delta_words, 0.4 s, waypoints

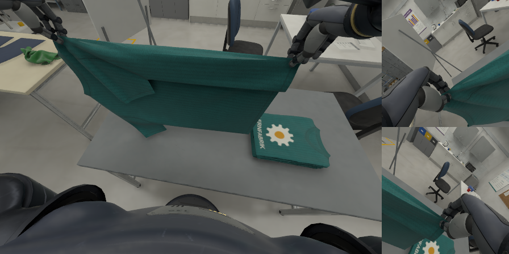R 247 193 315, 4 98 19, 17 -20 97, 1, tips 16 42 123, 20 59 126, 4 57 125, -12 51 122, -27 53 109. L -369 193 420, 3 98 19, -17 19 -97, 1, tips 16 -42 123, 20 -58 125, 5 -58 125, -13 -52 122, -28 -54 109. Base. Head 8 57. Camera 1479, 0 84 54, 100 0 0

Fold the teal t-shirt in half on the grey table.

R right 5 down 15 away 33 tipnear 1 close 1t503527486i500480492m500491496r500500500l500500500 L right 5 down 15 away 32 tipnear 1 close 1t503474487i500517493m500510496r500500500 B500500500
